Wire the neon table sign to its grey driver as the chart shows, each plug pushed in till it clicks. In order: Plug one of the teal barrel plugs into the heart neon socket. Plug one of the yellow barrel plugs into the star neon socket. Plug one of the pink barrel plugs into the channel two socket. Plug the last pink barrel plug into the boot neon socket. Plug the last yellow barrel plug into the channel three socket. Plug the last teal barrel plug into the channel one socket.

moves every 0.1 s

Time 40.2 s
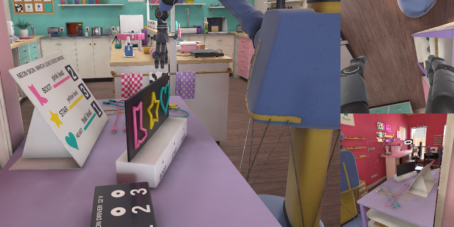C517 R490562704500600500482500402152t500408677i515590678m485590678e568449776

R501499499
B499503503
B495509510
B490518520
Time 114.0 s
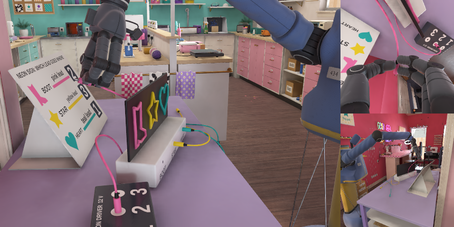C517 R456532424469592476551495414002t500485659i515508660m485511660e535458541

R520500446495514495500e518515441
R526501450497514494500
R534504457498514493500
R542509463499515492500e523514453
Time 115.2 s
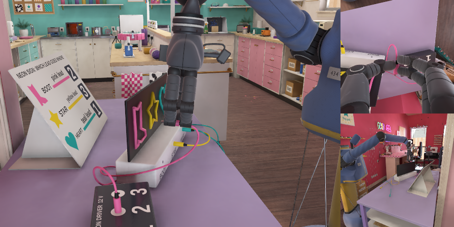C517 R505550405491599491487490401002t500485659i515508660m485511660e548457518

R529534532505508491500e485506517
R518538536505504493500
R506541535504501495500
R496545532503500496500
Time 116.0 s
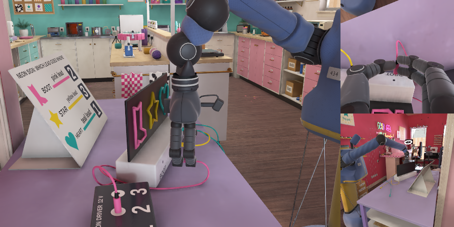C517 R507581427502600499479500402002t500485659i515508660m485511660e533468532

R495507502
R498502501
hold
hold
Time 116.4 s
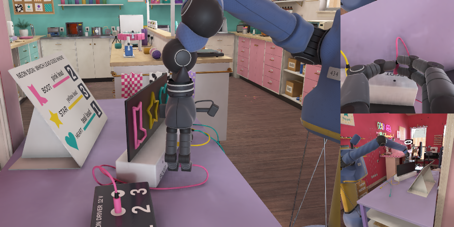C517 R506583428502600499479500402002t500485659i515508660m485511660e532469532

hold
hold
R502499500
hold
R501499500
R501499500
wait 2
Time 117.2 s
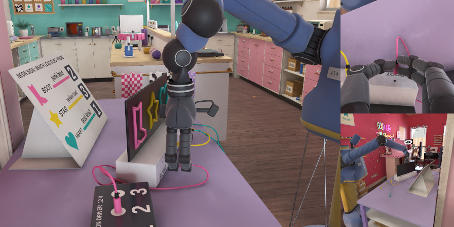C517 R506583428502600499479500402002t500485659i515508660m485511660e532469532

hold
R499498500500501501500
R497498500
R496498501501501501500
R496498501501501501500
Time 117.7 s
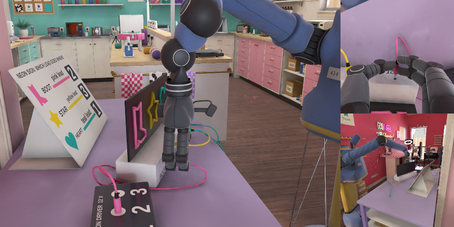C517 R504583428501600500477500403002t500485659i515508660m485511660e532469532

R497498501
R497498501
R498499501
R498499500
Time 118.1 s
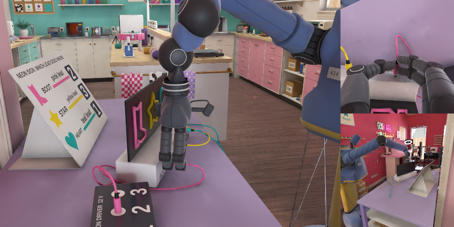C517 R502583429501600500477500403002t500485659i515508660m485511660e532469532

R498499500
R498499501
hold
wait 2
R499499500
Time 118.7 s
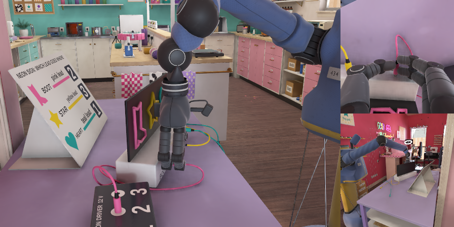C517 R502583429500600500477500403001t500485659i515508660m485511660e532470532

R497499501
R496499501
R494498501
R494499502
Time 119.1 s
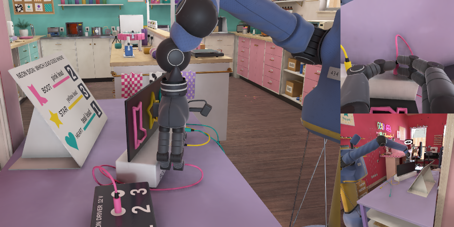C517 R501583429501600500477500403001t500485659i515508660m485510660e532470532

R493499502
R494499502
hold
hold
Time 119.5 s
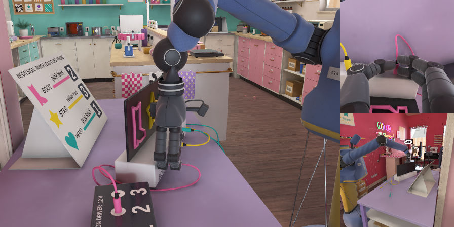C517 R500583429500600500477500403001t500485659i515508660m485511660e532470532

R499499501t500516490i500488492
R501499500t500511493i500493495m500491494
R502499500t500501498i500503498m500501498
Rt500494500i500511500m500508500
Rt500493500i500511500m500509500
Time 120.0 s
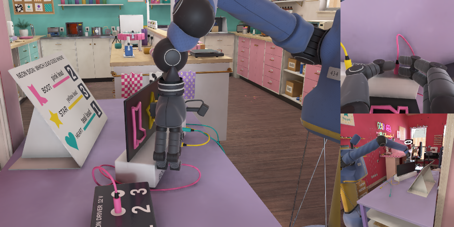C517 R500583429500600500477500403006t500484658i515512659m485513659e532470532

R503498499t500493501i500509501m500508500
R504494499t500498500i500503500m500503500
R505488501i500501500
R508480507e503488507
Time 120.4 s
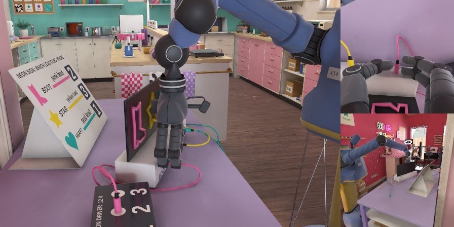C517 R501580430500600500477500403019t500479658i515520660m485520660e532469533

R512475516e503482516
R517473531
R520478544500500500500
R521484554
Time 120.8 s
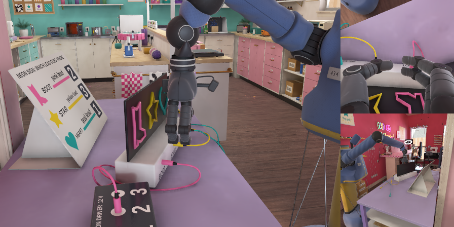C517 R507571444499600499477499403018t500479658i515520660m485520660e531460547

R521491559e491488558
R522495562e493490559
R522496563e495493560
R522497562e496497559
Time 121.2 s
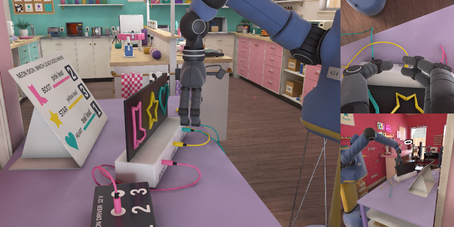C517 R516570470499600499477499403018t500479658i515520660m485520660e528455572

R521496562e498498560
R522496562e501500559
R521497563501501500500e504501560
R515498563501503500500e505504561
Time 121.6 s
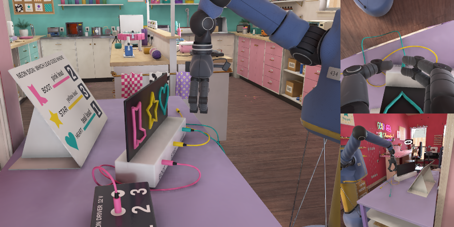C517 R524569496499600499476498403018t500479658i515520660m485520660e528454598

R507499564501508499500e506508562
R499501560501517499500e506512558
R494501556501525499500e506515554
R491502553502528499500e507515550
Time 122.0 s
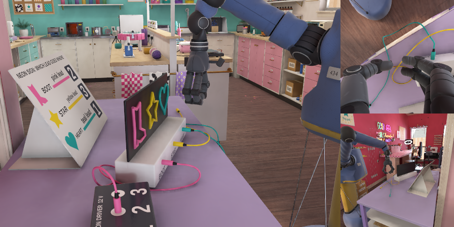C517 R523569520500600498452499412018t500479658i515520660m485520660e531458624

R489502551501529500500e508518548
R486502551501530500500e511516547
R484503552501531500500e518506544
R484505551501530500500e519507542
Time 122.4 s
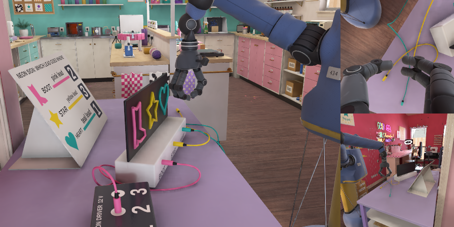C517 R516571541500600499420499440018t500479658i515520660m485520660e537463644

R485507551501530500500e516516542
R484513553501530500500e513526544
R484518550501526501500e510530538
R487524540502518501500e506529530
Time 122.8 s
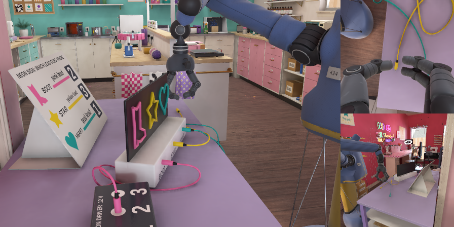C517 R509578563500600499403500476018t500479658i515520660m485520660e543472662

R491527528501509501500e503524520
R496523514
R499515505
R501507501
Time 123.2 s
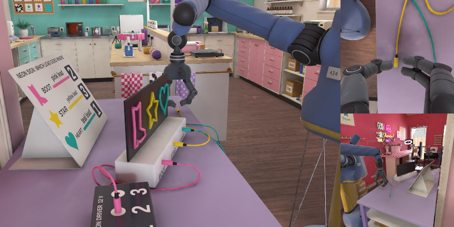C517 R507587568500600499402500480018t500479658i515520660m485520660e543479668

hold
hold
hold
R502499499
R502501498501501500500
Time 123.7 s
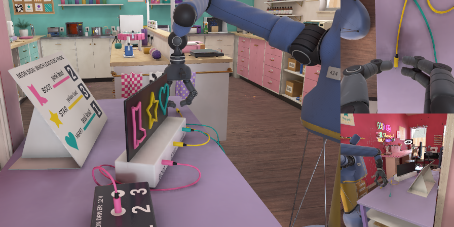C517 R507587568499600499402499480018t500479658i515520660m485520660e543479668

R502503497
R502504497
R503504497
R503504497500501500500
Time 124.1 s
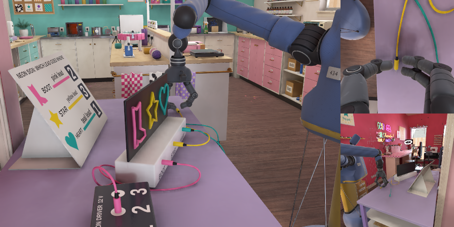C517 R507589567500600500402500481018t500479658i515520660m485520660e542479666

R503504498
R502503499
R502503499
R501503499
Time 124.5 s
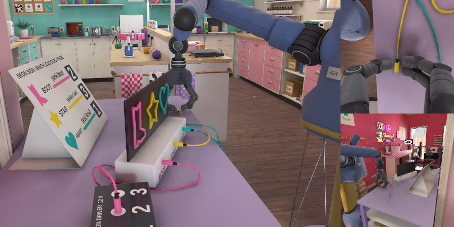C517 R508591567500600500402500482018t500479658i515520660m485520660e541480666

R501503500
R501502500
R502501500
R502501500
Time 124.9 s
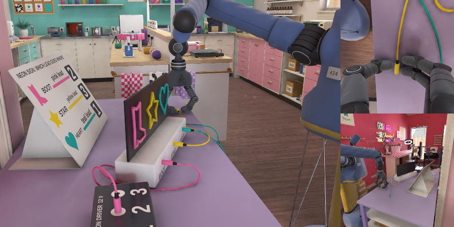C517 R508593567500600500402500482018t500479658i515520660m485520660e540481665

R501501500
R501501499
R501501499
R501498500i500500501
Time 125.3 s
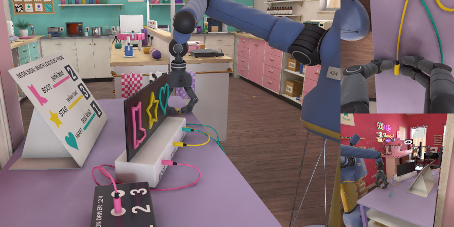C517 R508593567500600500402500482018t500479658i515520659m485520660e540481665

R501498500t500500501
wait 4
Rt500504500i500496500m500496500
Rt500505500i500495500m500495500
R502500499i500495500m500495500
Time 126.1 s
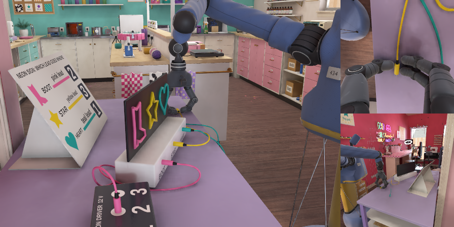C517 R508593567500600500402500482012t500482659i515517660m485517660e540481666

Rt500504500i500495500m500495500
R501499499i500495500m500495500
Rt500498500i500495500m500501500
Ri500495500
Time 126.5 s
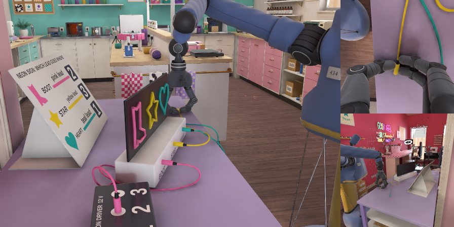C517 R508593567500600500402500482006t500484659i515512660m485514660e540481665

Rt500503498i500498498m500497498
Rt500510495i500495496m500491496
R502499500t500515492i500491494m500487494
Rt500515491i500489493m500487493
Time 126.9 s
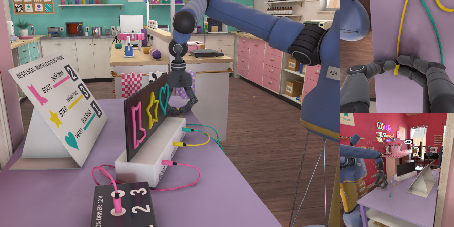C517 R508594567500600500402500482003t500486657i515510659m485512659e540481665

R501499500i500489494
Rt500512493i500490495m500489495
R501500500t500509495i500492496m500491496
hold
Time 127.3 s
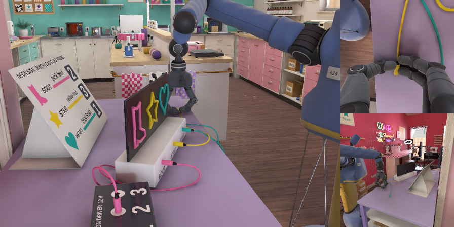C517 R508594567500600500402500482002t500487657i515510659m485512660e540482666

Rt500510494m500490495
Rt500511494i500491495m500489495
hold
Rt500512494i500490495
Rt500512493m500488494
Ri500489494
hold
Rt500513492m500487493
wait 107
R502492499
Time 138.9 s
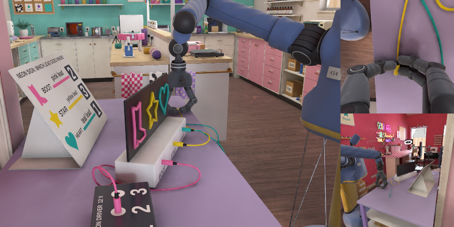C517 R508594567500600500402500482002t500487657i515510659m485512660e540482666

R502484498
R504470496t500513493m500488494
R507459493500499500500t500510495i500492496m500490496e508483500
R513451488500497500500t500511494i500491495m500490495e508477494
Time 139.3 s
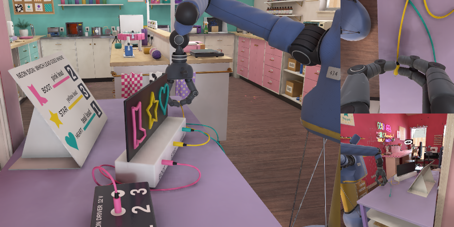C517 R509583566499600500402499482002t500487658i515510659m485512660e542477666

R518448483501494499500t500512493i500490495m500488494e507473491
R522450479501489499500t500514492i500488494m500487493e506472487
R524453476500485499500t500515491i500488493m500486492e507470484
R526458472500480499500e512459479
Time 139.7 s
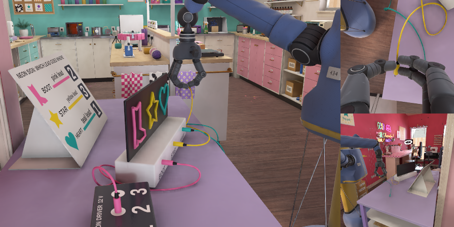C517 R517563558500600500405500468001t500487658i515510660m485512660e546465661

R527463469500476499500i500487493e512458475
R527469466500473499500e507467474
R525474463500470499500e502475473
R523480462500468499500e499478471
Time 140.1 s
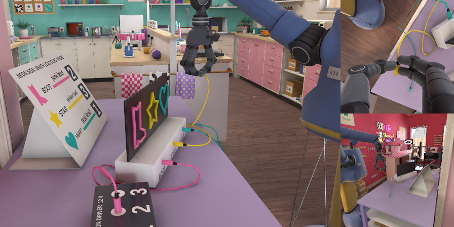C517 R528550545499600501424500435001t500487658i515510660m485512660e550449649

R523483460500467499500e498480469
R522486458500467499500e497482467
R521489457499468499500e497484466
R520492456499468499500e496485465
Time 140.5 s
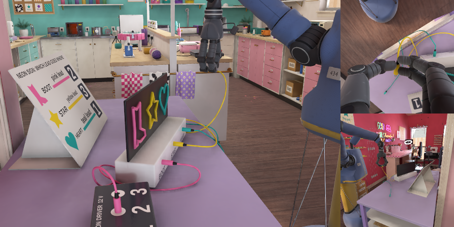C517 R537544528499600501461501408001t500487658i515510660m485512660e550439634

R520494456499468499500e496486463
R520495456499468499500e496488462
R519497456499468499500e496490461
R517498455499467499500e497491460
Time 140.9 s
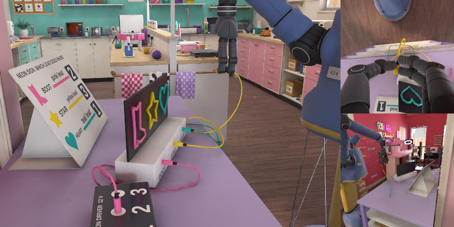C517 R545542510500600501506501400001t500487658i515510660m485512660e549432617

R515498454499467499500e493497459
R514497454499468499500e492499459
R512497453499468499500
R510497453499468500500
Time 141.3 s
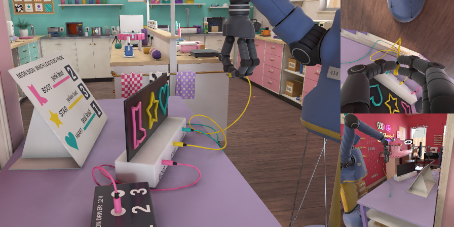C517 R550541491500600501551501414001t500487658i515510660m485512660e548430598

R508497453499468500500e504494456
R506497453499468500500e507493456
R503497453499468500500e508494457
R501497452499468500500e509495456
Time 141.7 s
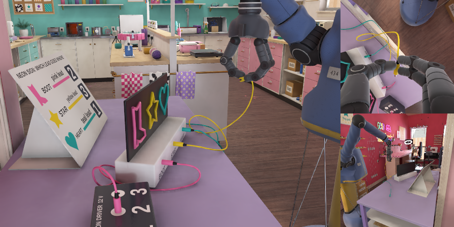C517 R552541472500600501584501446001t500487658i515510660m485512660e552426579

R500496452499468500500e511495457
R498496454499469503500e515494458
R497496454498468505500e519493459
R496497455498469509500
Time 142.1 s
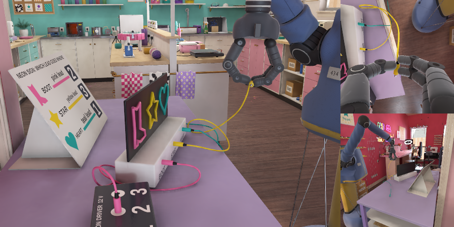C517 R551540452497600500599503489001t500487658i515510660m485512660e559423560

R495496456498469512500
R493497458499470516500
R492497459500471518500e534488463
R491497459501472520500e538489462
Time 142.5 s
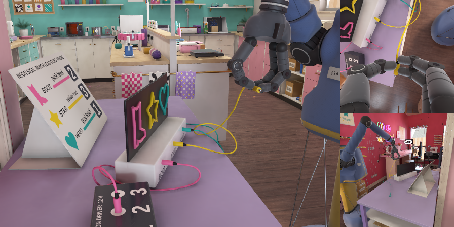C517 R548539434479598495592522532001t500487658i515510660m485512660e572418544

R489497460502472520500e537492463
R487498461504472521500e534497463
R485499462505474521500e523504464
R482500463507474522500e508514465
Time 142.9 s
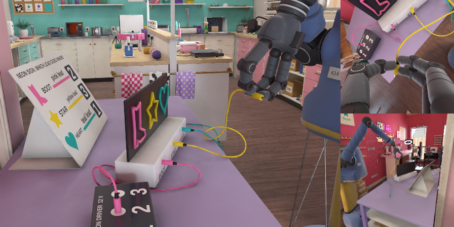C517 R542538418456589488564541565001t500487658i515510660m485512660e586417529

R479500465509475522500e493522468
R476502468510476522500e487526469
R473502470512477523500e488526470
R470503475513479524500e485528472
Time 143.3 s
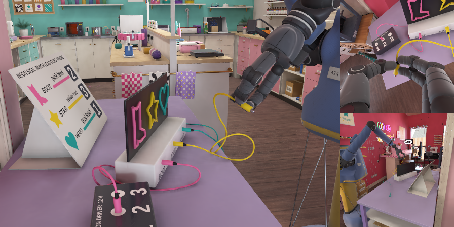C517 R531538403436575482524542588001t500487658i515510660m485512660e583426516

R467504479514480525500e477533475
R463506484515482525500e478533478
R459507488515484526500e480533479
R457508490514486526500e487530478
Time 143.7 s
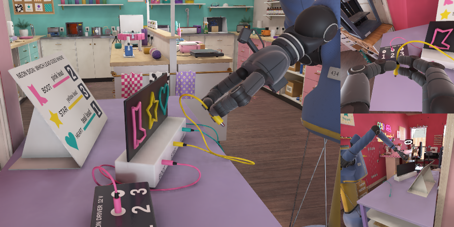C517 R515540395420555477488523597001t500487658i515510660m485512660e575438507

R456509491512489526500e481535479
R453509492510492527500e473545480
R450511493508494527500e469551481
R448513495504496526500e464558485
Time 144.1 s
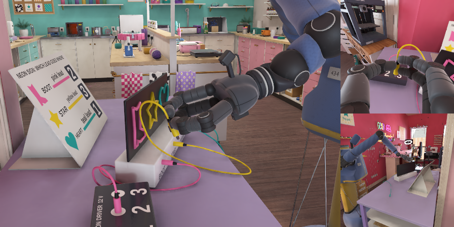C517 R495544391408528473472499596001t500487658i515510660m485512660e566454500

R449516496501498524500e458565491
R455527499498499518500e461567493
R463536500497499513500e469563493
R476538500497499509500e471559499
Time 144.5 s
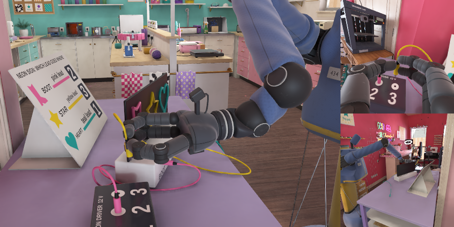C517 R476554389404505472471492595001t500487658i515510660m485512660e552478496

R486535500e470555505
R493527501e476542507
R496516501e485526506
R500507501t500514491i500488493m500486493
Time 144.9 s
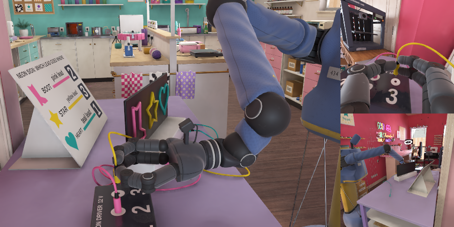C517 R472565389404501471472492596001t500487658i515510660m485512660e543495498

Rt500511494i500491495m500489495
R501499501
hold
Rt500510494i500492495m500490494
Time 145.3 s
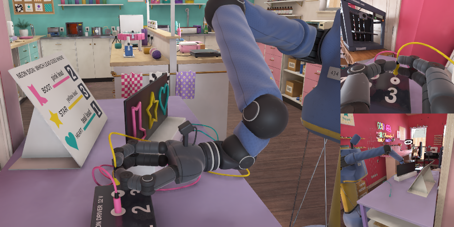C517 R472566389404500471471492595002t500487658i515510660m485512661e542495499

Rt500508496i500494497m500492496
R501500500t500506497i500496498m500494497
R501502501t500503499i500497499m500496498e496509501
R501504501e492515503
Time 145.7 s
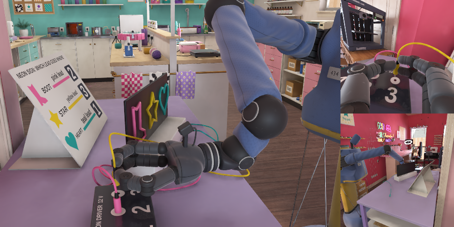C517 R472567389404500471471492595002t500486659i515510661m485512661e541496499

R501505501500500501500t500504498e492515505
R501504501e493514503
R502502501e493513504
R502502501e493512505
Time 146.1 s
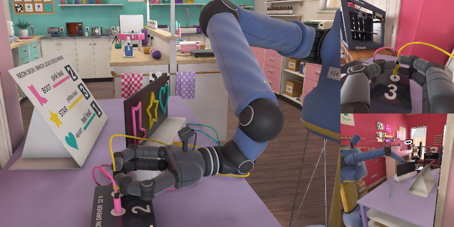C517 R471569389404500471471492595003t500486659i515510661m485512661e538502502

R502502500e494511504
R501502500e495509503
R501504500
R502505500
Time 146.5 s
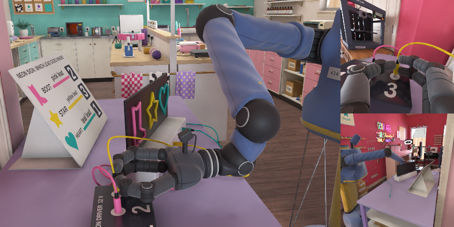C517 R471570389404500471471492595003t500486659i515510661m485512661e536505503

R502506500i500496497m500495497
R501507500t500505497
R501508500i500495497
R501506500t500506497m500494498
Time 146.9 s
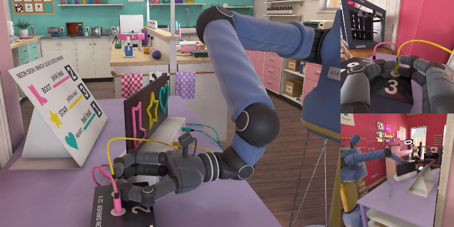C517 R472572389404499471471492595003t500486659i515511661m485512660e536506503

R501504500t500507496i500494496m500494497
Rm500493497
hold
Rt500508496i500493496
hold
R501504500t500509495i500492495m500492496
hold
R501505500
R502506500t500510494i500491495m500491496
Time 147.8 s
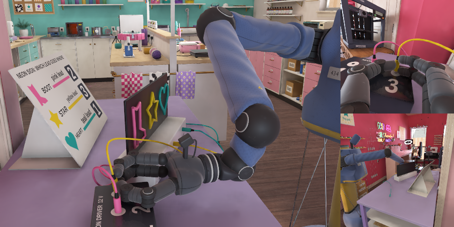C517 R472573389404499471471492595003t500486659i515511661m485512660e536507503

R502507500t500511493i500490494m500490495
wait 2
Rt500512492i500489493m500489494
hold
R502506500
Rt500513492i500488493m500488494
hold
